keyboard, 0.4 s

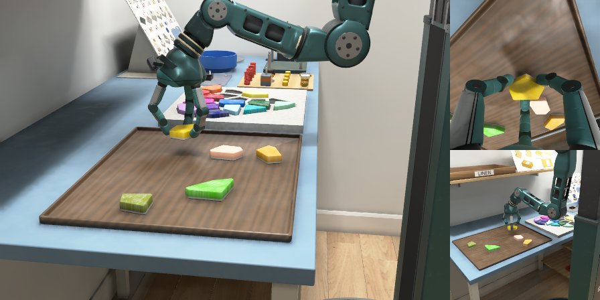R -87 335 1136, -1 100 0, 96 1 29, 48, tips 0 -31 152, 27 16 152, -29 17 153. Base. Camera 395, 0 32 95, 100 0 0

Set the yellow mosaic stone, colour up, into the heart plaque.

> d26 r17 w112 k1 j2 x15
